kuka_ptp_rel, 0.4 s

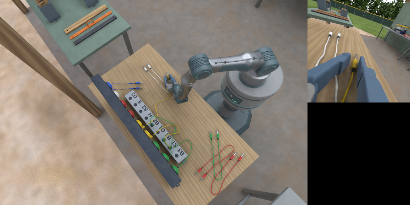R joints 25 67 106 -94 68 -8, 390 -422 22, -30 -88 -36, -95 32 0, 23. Torso joints 232. Base. Camera 836 157 1382, -15 -33 -93, -78 61 -9

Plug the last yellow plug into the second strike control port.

PTP_REL {A1 -0.08, A2 0.68, A3 -0.38, A4 -0.06, A5 0.17, A6 0.34}
GRIP(0.2)
